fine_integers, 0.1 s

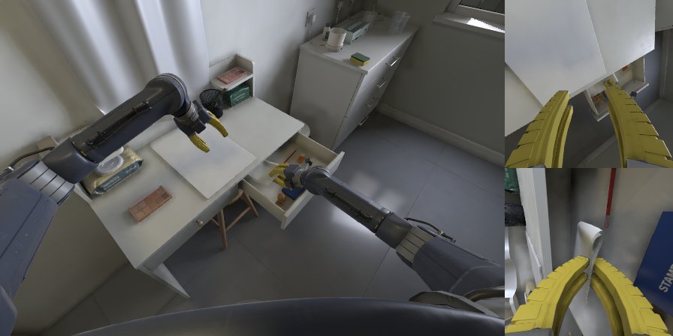R 652 -159 58, 60 52 -61, -46 -40 -80, 1. L 649 68 299, 19 -38 -91, 40 -82 42, 61. Camera 94 -8 844, 61 -6 -79, -10 -99 0
65151,-15860,5781,-20616,9342,-4635,95,64894,6780,29902,26455,6125,1395,6062

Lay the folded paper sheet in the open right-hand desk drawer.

65138,-15847,5790,-20648,9348,-4644,3095,64898,6790,29896,26455,6126,1394,5959
